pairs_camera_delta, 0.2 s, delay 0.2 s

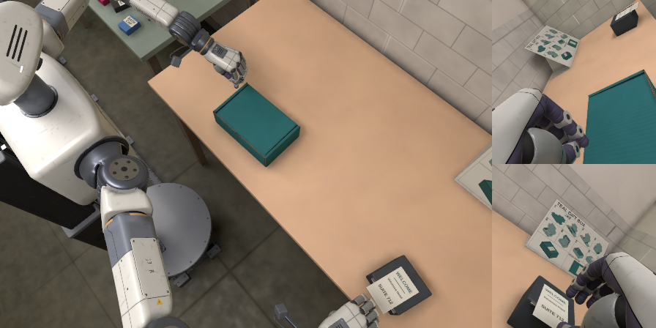R 271 346 891, 54 3 84, 66 -64 -40, 30, tips 15 25 125, 21 69 125, 4 69 126, -13 70 122, -27 72 110. L -31 -255 1145, 35 49 80, -81 -27 51, 0, tips 14 -50 119, 23 -49 125, 4 -48 124, -13 -51 122, -27 -53 109. Camera 1933, -7 -38 -92

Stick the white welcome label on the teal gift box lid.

R: position x=+3 y=+20 z=-9 rotation rx=+1.2 ry=+1.8 rz=+2.9 grip=-1 thumb thumb_x=+0 thumb_y=+0 thumb_z=+0 index index_x=+0 index_y=-1 index_z=+1 little little_x=+0 little_y=+0 little_z=+0 | L: position x=+0 y=+0 z=+0 thumb thumb_x=-2 thumb_y=+8 thumb_z=+1 index index_x=+2 index_y=-4 index_z=+2 middle middle_x=-1 middle_y=-3 middle_z=+2 ring ring_x=+0 ring_y=+0 ring_z=+0 little little_x=+0 little_y=+0 little_z=+0
